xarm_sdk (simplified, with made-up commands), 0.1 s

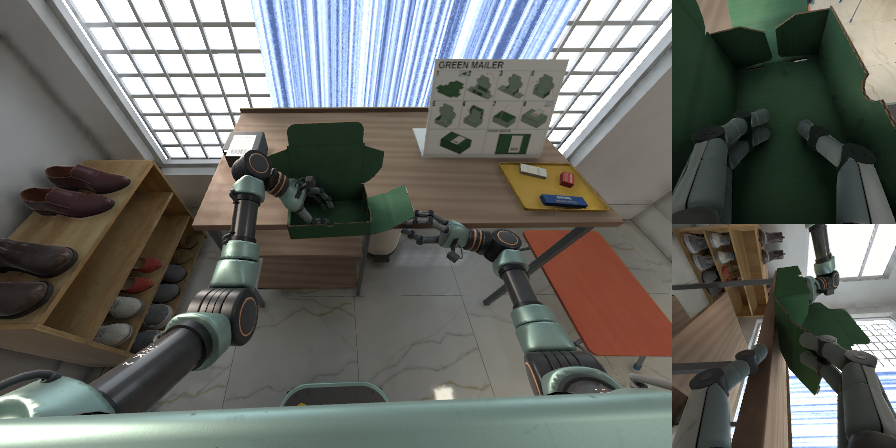R 537 -221 796, 33 95 -1, 1 0 100, 36, tips 0 -28 146, 12 25 146, -12 26 147. L 585 11 802, 1 -70 -71, -98 13 -15, 31, tips 0 24 146, 12 -24 146, -12 -24 147. Base. Head -2 52. Camera 125 -4 1341, 62 -2 -79, -3 -100 0
right.set_servo_cartesian([536.7, -220.9, 796.2, 90.3, -0.3, 160.9])
right.set_gripper_position(241)
right.move_thumb(0.0, -27.5, 145.9)
right.move_index(11.5, 25.0, 146.3)
right.move_middle(-11.5, 25.7, 146.7)
left.set_servo_cartesian([584.9, 10.8, 802.5, -168.1, -43.1, -106.0])
left.set_gripper_position(207)
left.move_thumb(0.0, 24.1, 145.6)
left.move_index(11.5, -23.7, 146.4)
left.move_middle(-11.5, -23.9, 146.7)
base.move(0.0, 0.0, 0.0)
head.move(-2.0, 52.0)

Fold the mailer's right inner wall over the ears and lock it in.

right.set_servo_cartesian([549.2, -203.0, 827.1, 90.1, -0.4, 160.9])
right.set_gripper_position(246)
right.move_thumb(0.0, -26.9, 146.1)
right.move_index(11.5, 25.7, 146.6)
right.move_middle(-11.5, 26.3, 146.8)
left.set_servo_cartesian([583.8, 10.7, 792.6, -168.3, -42.7, -106.0])
left.set_gripper_position(243)
left.move_thumb(0.0, 28.6, 147.2)
left.move_index(11.5, -23.4, 147.1)
left.move_middle(-11.5, -25.4, 147.5)
base.move(0.2, -0.1, 0.0)
head.move(-2.0, 52.1)
